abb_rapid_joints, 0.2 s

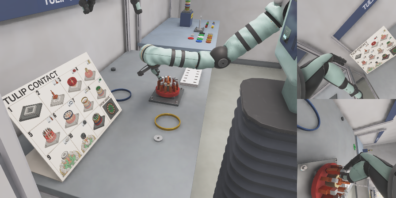R joints 41 1 -9 60 18 -141 113, 501 -254 110, -39 -27 -88, 50 -87 5, 0, tips 13 31 104, 14 48 105, 6 38 52. L joints 91 82 -58 110 116 -106 91, 466 278 500, 0 0 -100, -99 -14 0, 81, tips 13 10 103, 18 -89 104, 3 -89 105. Torso joints 400. Base. Camera 266 684 563, 25 -82 -51, -95 -30 1
T_ROB_R: MoveAbsJ [40.9,1.4,-8.6,60.5,17.6,-140.9,112.6], vmax, fine, tool0;
T_ROB_R: g_MoveTo 0.0;
T_ROB_R: Set_thumb [13.5,31.3,104.3];
T_ROB_R: Set_index [14.2,48.2,105.4];
T_ROB_R: Set_middle [5.7,38.2,52.3];
T_ROB_L: MoveAbsJ [90.8,81.9,-57.5,110.4,115.7,-106.1,91.3], vmax, fine, tool0;
T_ROB_L: g_MoveTo 80.6;
T_ROB_L: Set_thumb [12.7,10.3,103.3];
T_ROB_L: Set_index [17.8,-89.0,104.3];
T_ROB_L: Set_middle [3.4,-89.5,105.3];
Set_torso [400.2];
Set_base [0.0,0.0,0.0];

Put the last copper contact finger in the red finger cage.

T_ROB_R: MoveAbsJ [41.0,1.5,-9.3,59.2,17.2,-139.8,112.9], vmax, fine, tool0;
T_ROB_R: Set_thumb [14.7,40.4,101.3];
T_ROB_R: Set_index [15.3,38.8,102.1];
T_ROB_R: Set_middle [5.7,38.2,52.2];
Set_base [0.0,-0.1,0.0];
